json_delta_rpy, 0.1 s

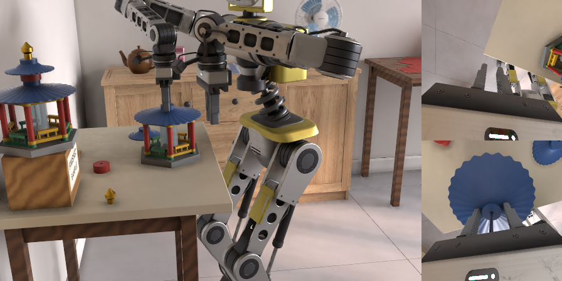R 309 -27 965, 0 0 -100, -43 -90 0, 52. L 320 310 1013, 0 0 -100, -17 -98 0, 22. Base. Camera 825 1357 1358, -41 -85 -33, -90 44 -2

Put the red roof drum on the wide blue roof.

{"right": {"position": {"x": 0.0, "y": 0.0, "z": 3.9}}}
